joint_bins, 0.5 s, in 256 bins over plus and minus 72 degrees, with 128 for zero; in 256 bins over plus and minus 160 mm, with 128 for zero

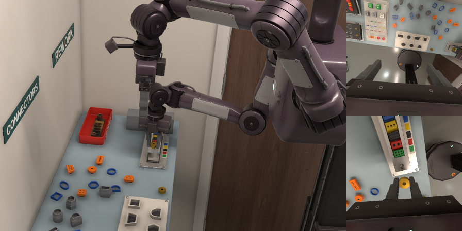R joints 10 -4 21 90 -42 -101 -55, 479 -280 100, 0 0 -100, -98 22 0, 24. L joints 147 19 -133 88 -75 53 145, 508 154 522, 0 0 -100, 0 -100 0, 110. Torso joints 928. Base. Camera 477 1272 1138, -3 -86 -51, -100 0 7

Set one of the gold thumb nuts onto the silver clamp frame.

128 130 133 126 132 130 131 0 128 128 128 128 128 128 128 255 128 128 128 128
